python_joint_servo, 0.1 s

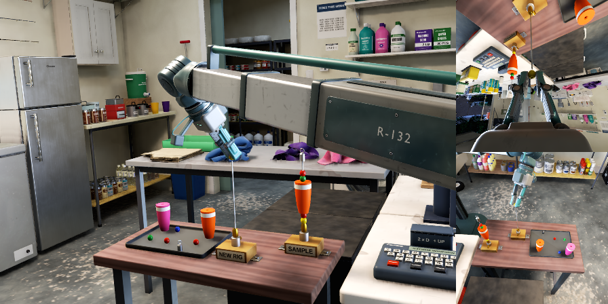R joints 27 98 148 148 -35 -99 88, 652 -449 1050, -29 -50 -82, 87 -50 0, 14. Torso joints 636. Camera 169 520 1229, 45 -88 -16, -89 -45 -5
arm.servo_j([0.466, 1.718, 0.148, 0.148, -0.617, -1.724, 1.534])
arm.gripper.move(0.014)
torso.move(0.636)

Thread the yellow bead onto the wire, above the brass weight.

arm.servo_j([0.467, 1.696, 0.146, 0.146, -0.614, -1.706, 1.547])
arm.gripper.move(0.010)
